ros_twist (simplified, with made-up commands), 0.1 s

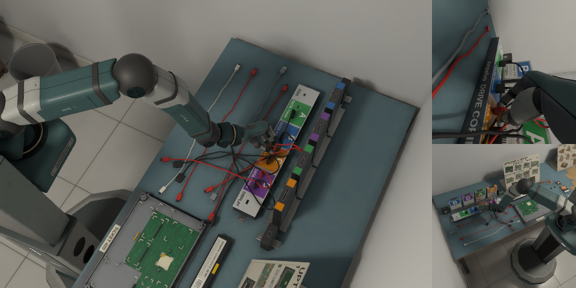R 385 -575 53, -10 -65 -75, 88 -41 23, 0, tips 6 36 124, 17 56 127, 7 45 63. Base. Camera -263 -757 1431, 39 23 -89, 37 -93 -7

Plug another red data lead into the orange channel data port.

twist: {linear: {x: -0.001, y: 0.000, z: 0.005}, angular: {x: 0.00, y: 0.00, z: 0.00}}
gripper: {position: 0.000}
thumb: {thumb_x: -0.007, thumb_y: -0.072, thumb_z: 0.011}
index: {index_x: -0.010, index_y: 0.090, index_z: 0.010}
middle: {middle_x: 0.000, middle_y: -0.010, middle_z: 0.031}
cmd_vel: {linear: {x: 0.000, y: 0.000}, angular: {z: 0.00}}
